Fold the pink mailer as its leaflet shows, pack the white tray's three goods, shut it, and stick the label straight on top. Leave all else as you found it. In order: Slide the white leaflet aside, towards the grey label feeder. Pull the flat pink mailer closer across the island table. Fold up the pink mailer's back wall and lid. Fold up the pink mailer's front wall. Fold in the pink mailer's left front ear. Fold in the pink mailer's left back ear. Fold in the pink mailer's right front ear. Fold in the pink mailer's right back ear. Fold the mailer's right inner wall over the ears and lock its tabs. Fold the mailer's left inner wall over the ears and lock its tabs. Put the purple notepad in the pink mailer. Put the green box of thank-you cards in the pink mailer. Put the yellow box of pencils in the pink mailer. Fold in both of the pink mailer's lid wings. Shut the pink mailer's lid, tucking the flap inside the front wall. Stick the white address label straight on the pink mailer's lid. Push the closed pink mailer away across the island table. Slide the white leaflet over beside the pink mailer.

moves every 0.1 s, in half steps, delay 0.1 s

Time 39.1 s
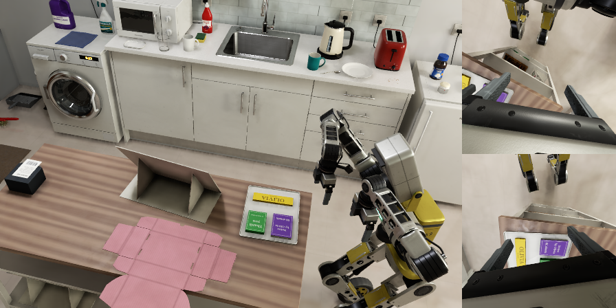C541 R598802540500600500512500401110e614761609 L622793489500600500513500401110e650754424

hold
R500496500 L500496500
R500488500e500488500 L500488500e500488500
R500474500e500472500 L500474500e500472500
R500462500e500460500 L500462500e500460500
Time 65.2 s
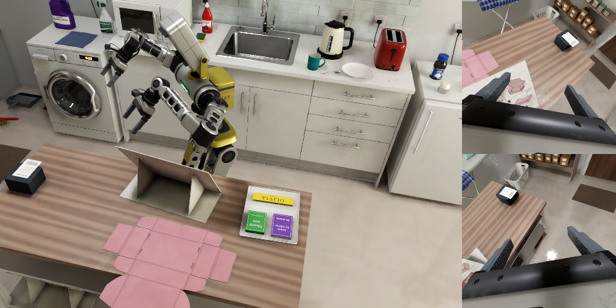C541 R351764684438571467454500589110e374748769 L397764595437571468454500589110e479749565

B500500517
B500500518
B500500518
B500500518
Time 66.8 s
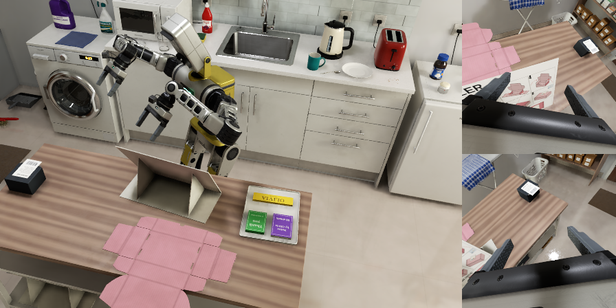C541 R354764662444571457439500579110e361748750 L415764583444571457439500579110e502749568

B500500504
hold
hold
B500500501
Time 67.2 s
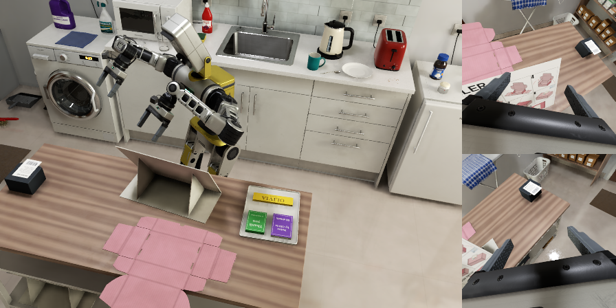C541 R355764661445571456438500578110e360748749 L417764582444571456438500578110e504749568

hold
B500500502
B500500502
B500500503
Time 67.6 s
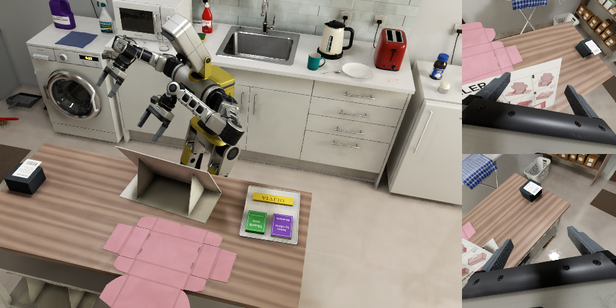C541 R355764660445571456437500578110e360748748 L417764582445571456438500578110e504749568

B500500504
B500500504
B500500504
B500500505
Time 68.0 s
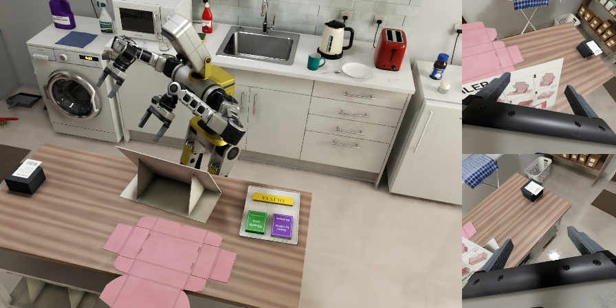C541 R355764659446571455436500577110e360748747 L418764581445571455437500578110e505749568

B500500506
B500500506
B500500507
B500500507
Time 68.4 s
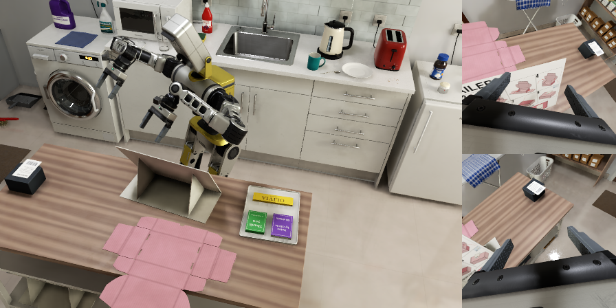C541 R356764657446571454435500576110e359748745 L420764581446571454436500576110e507749569

B500500507
B500500508
B500500508
B500500508
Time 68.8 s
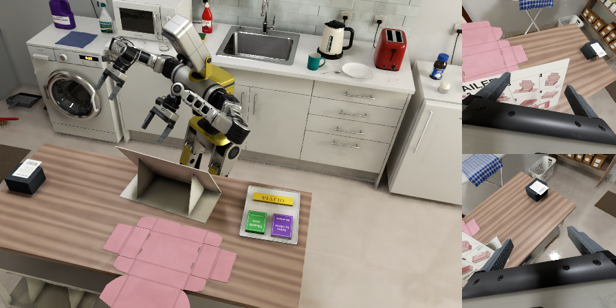C541 R356764654447571453433500575110e358748743 L423764579447571453434500575110e510749570

B500500508
B500500509
B500500509
B500500509
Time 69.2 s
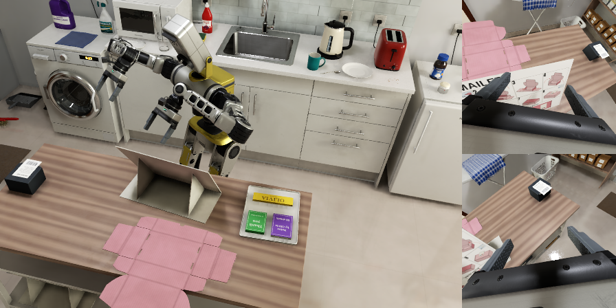C541 R357764651449571452432500573110e356748740 L426764578448571452432500573110e513749571

B500500509
B500500509
B500500509
B500500509
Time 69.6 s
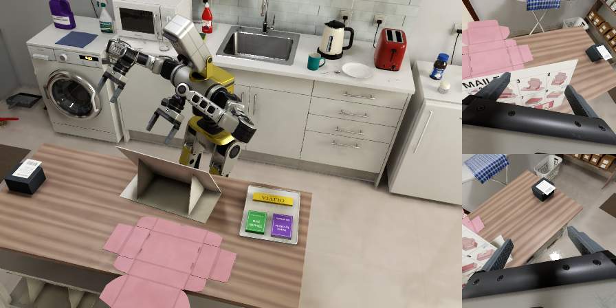C541 R358764648450571450430500571110e355748737 L429764577449571450430500571110e516749572

B500500509
B500500509
B500500509
B500500509
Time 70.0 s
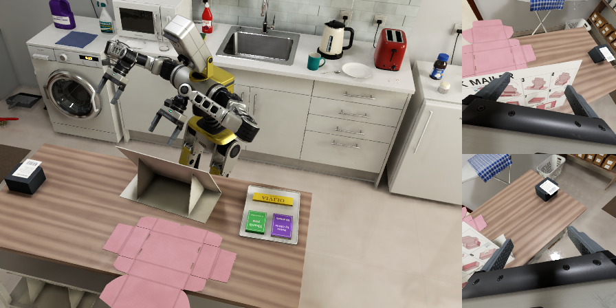C541 R360764645451571449428500569110e354748733 L432764576451571449428500569110e520749573

B500500508
B500500508
B500500507
B500500507
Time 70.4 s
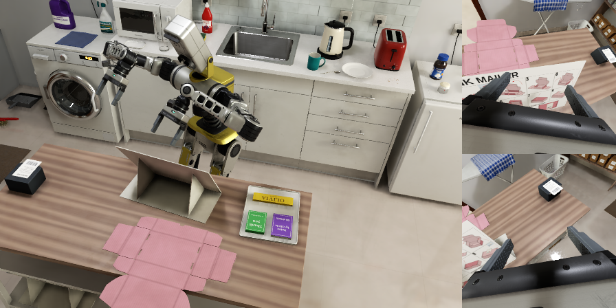C541 R361764642453571448426500567110e353748730 L435764575452571448426500568110e523749574

B500500507
B500500507
B500500506
B500500505
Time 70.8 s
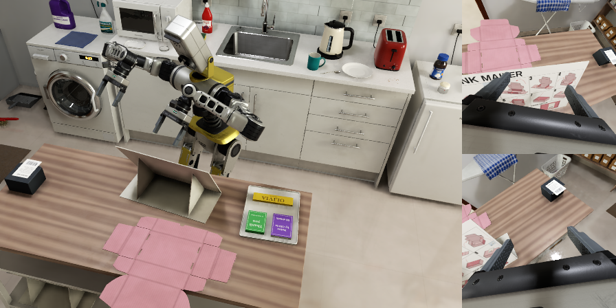C541 R362764640454571447425500566110e352748728 L437764574453571447425500566110e525749575

B500500505
B500500504
B500500504
hold
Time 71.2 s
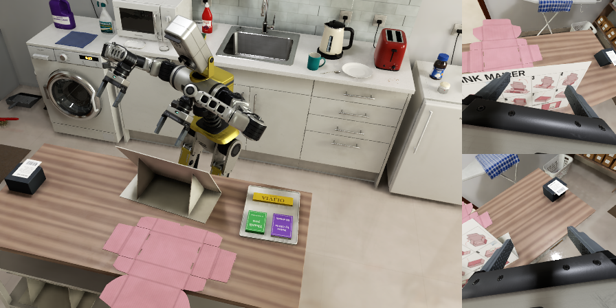C541 R363764639454571446424500565110e352748726 L439764573454571446424500565110e527749576

B500500503
hold
hold
B500500501
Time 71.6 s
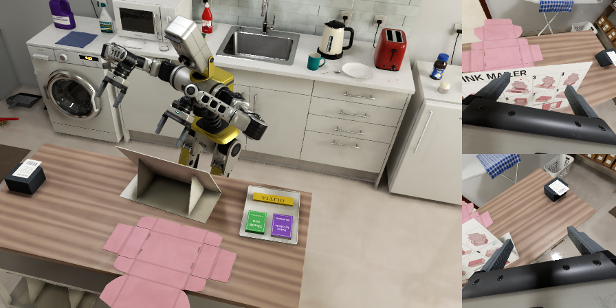C541 R363764638455571446423500564110e351748725 L440764573454571446424500565110e528749577

B500500504
B500500514
B500500529
R502500498 B500500545
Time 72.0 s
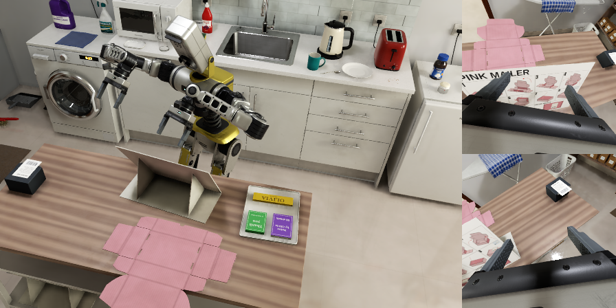C541 R364764635456571445422500562110e351748723 L443764572456571445422500563110e529749577

R503500496 B500500557
L504500501 B500500566
B500500570
L502500500 B500500571
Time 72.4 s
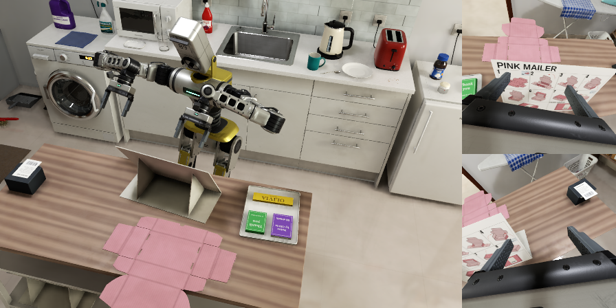C541 R376764616467571438412500547110e347748703 L464764569466571438412500548110e547749588

B500500567
B500500559
B500500546
L498500500 B500500532
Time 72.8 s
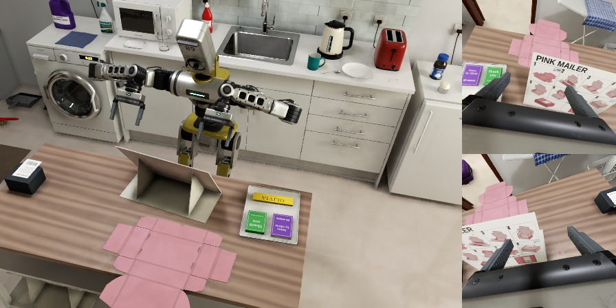C541 R392764599479571433405500530110e348748678 L488764569478571433405500531110e566749605

B500500516
R498500502 L496500499
hold
hold
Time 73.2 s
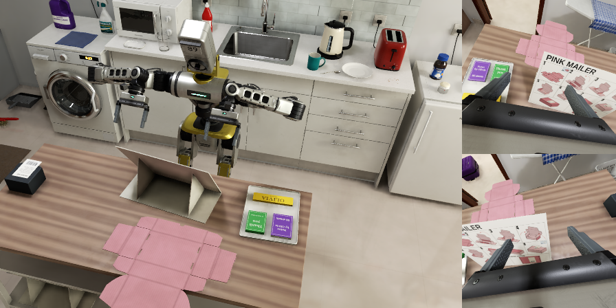C541 R396764596482571432403500526110e349748670 L492764570481571432404500527110e571749610

hold
R495512495501480492460
R485524492502460482460
R479528491503452478460
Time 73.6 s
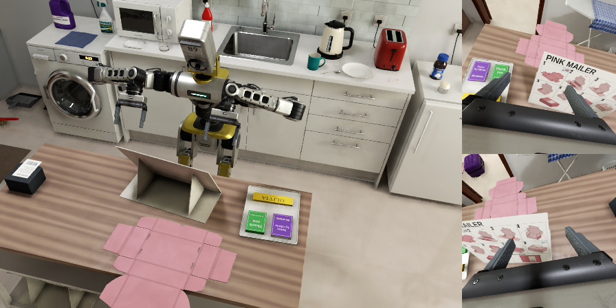C541 R395766595491572431401503517086e347750673 L493764570481571432404500527110e571749610

R481526489503452478485
R485528488503452480500
R483528490503452480500
R481528489503452480500
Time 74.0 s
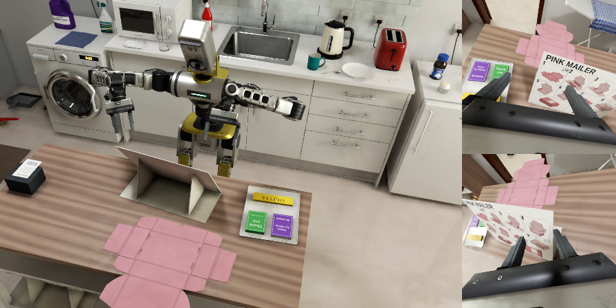C541 R391772593526572436404519482056e343760685 L492764570481571432404500527110e571749610

R481526489501452478500
R483526490501452478500
R483528490503452480500
R485530490503452480500
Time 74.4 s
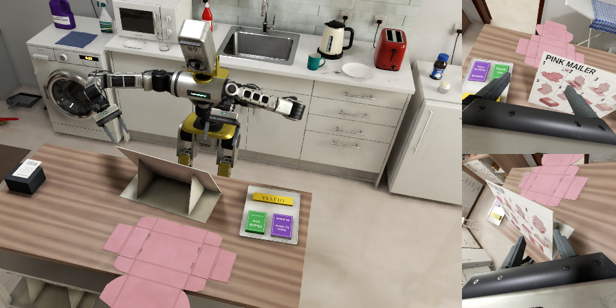C541 R387777591558566452420534451056e343765685 L492764570481571432404500527110e571749610

R487532488501452480500
R491536489501452480500e515516435
R497542490503454480500
R511554489502458482500
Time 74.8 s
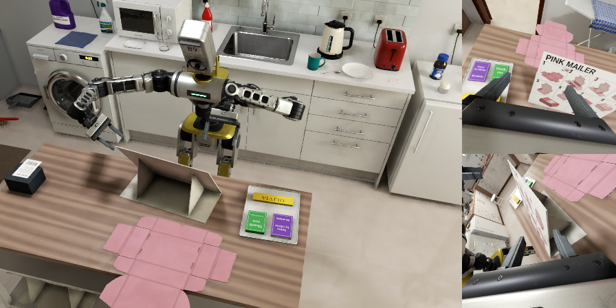C541 R385784589580556478448545428056e345769673 L492764570481571432404500526110e571749610

R525566491502464486500
R541570493501478492500
R549566496
R547556498
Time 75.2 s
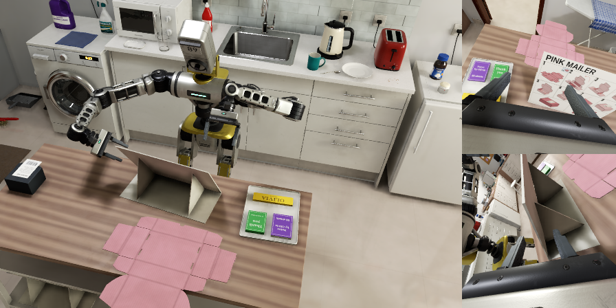C541 R391798587587548497469550419056e350775661 L492764570481571432404500526110e571749610

R536542499500500500460
R520524499500500500460
R506508499500500500465
hold
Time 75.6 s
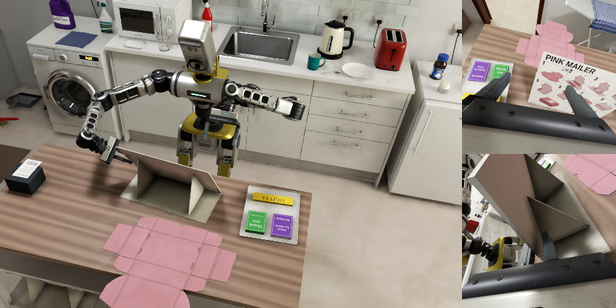C541 R398805587588548497469550419016e351779661 L492764570481571432404500527110e571749610

hold
R498504500500502502500
hold
hold
R474500515
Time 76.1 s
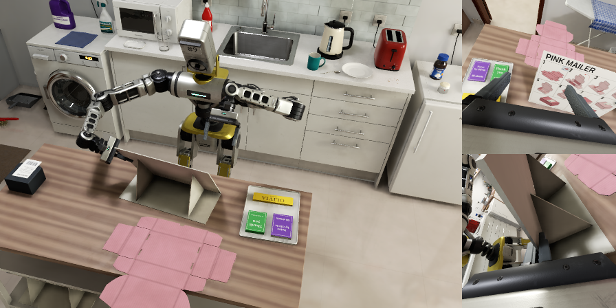C541 R398805587588548497470550419003e351779661 L492764570481571432404500527110e571749610

R448498529
R433498538
R437498538502502502500
R439498536
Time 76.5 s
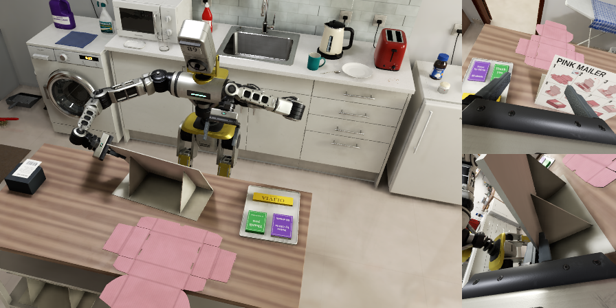C541 R387805593588548496469550419003e348779666 L492764570481571432404500527110e571749610

R439500536
R437500536500502502500
R438500538e490488529
R438500538500502502500e491488523
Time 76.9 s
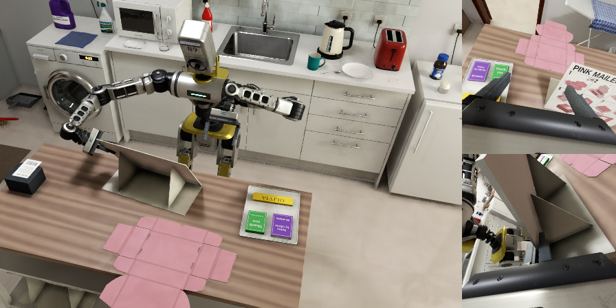C541 R374805601588548495468550419003e346778672 L492764570481571432404500527110e571749610

R439500536502502502500e495490524
R439500536502504502500
R439500536502506502500
R439500536500506502500
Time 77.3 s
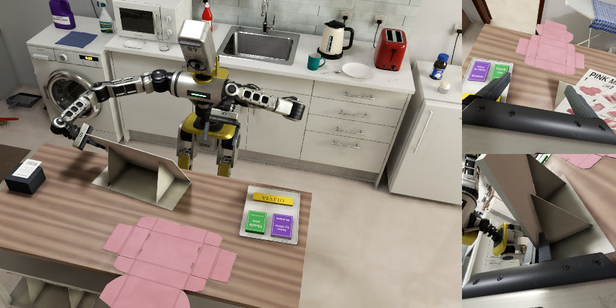C541 R361805609588548493467550420003e344776677 L492764570481571432404500527110e571749610

R439502536500508502500
R441500537502510502500
R441500537502514502500
R441500537502520502500
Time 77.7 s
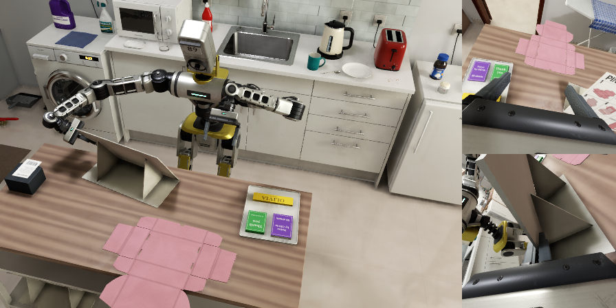C541 R348805617587548488462550422003e343775681 L492764570481571432404500527110e571749610

R445502535500526502500
R454500528502530502500
R465500520502530502500
R476500511502530502500
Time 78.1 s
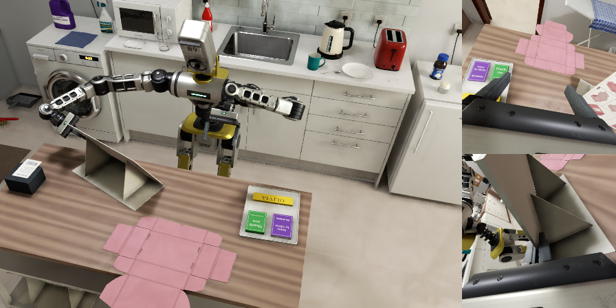C541 R338805624583548472448550431003e342774689 L492764570481571432404500527110e571749610

R481500506502532502500
R486500500502532502500
R491500495502532502500
R497500490502532502500
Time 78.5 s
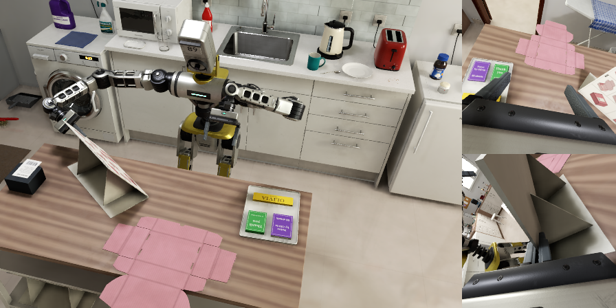C541 R334805624574548453433550445003e342772701 L492764570481571432404500527110e571749610

R500500486502532500500
R502502482502530500500
R503500478502530500500
R505500476502532502500
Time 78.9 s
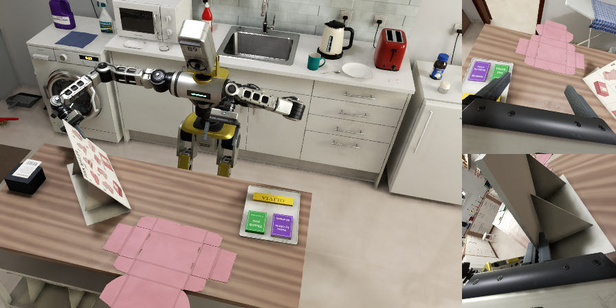C541 R334805621562548437422550462003e344768711 L492764570481571432404500526110e571749610

R505500474502532500500
R504500470502530500500
R502500466502530500500
R501502462502532500500
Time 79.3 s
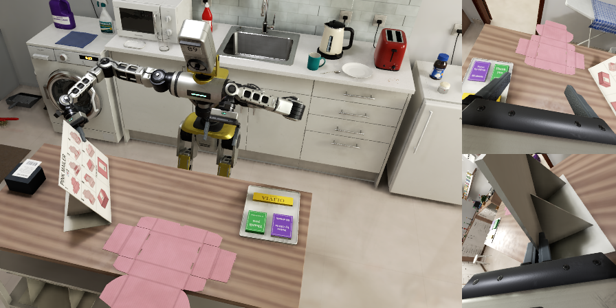C541 R335805615545548425416550481003e346764717 L492764570481571432404500526110e571749610

R502500458502532500500
R501500450502530500500
R500502441502530500500
R497502433502530500500
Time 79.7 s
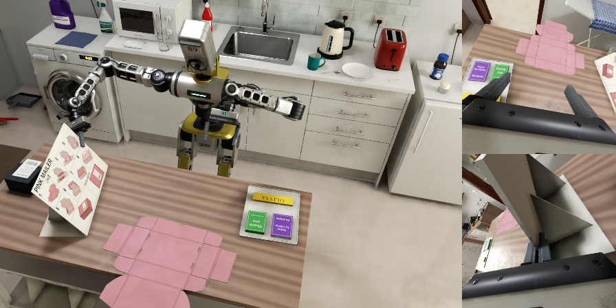C541 R336805605526548416413550501003e346764717 L492764570481571432404500526110e571749610

R497502433502528500500
R498502441502524500500
R496500453500518500540
R497500473500510500540
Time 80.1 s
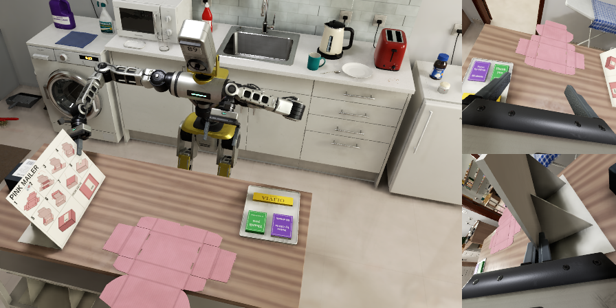C541 R335805591510548413415550518003e344767710 L492764570481571432404500526110e571749610

R499498492502504500540
R500498500502500500511
R499496506
R498484528
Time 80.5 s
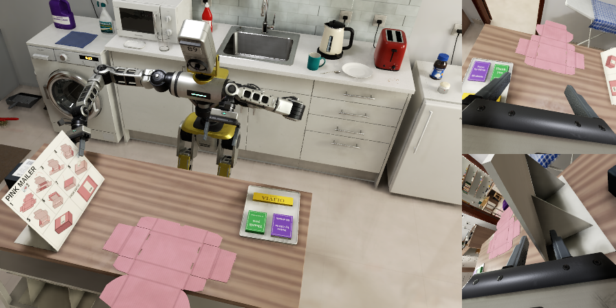C541 R335805589507548413416550521044e343769707 L492764570481571432404500527110e571749610

R497470554
R495462568
R502462565500500500460e521466557 L501504496500500500460
R541462530505500505460e514478534 L504522472500500500460
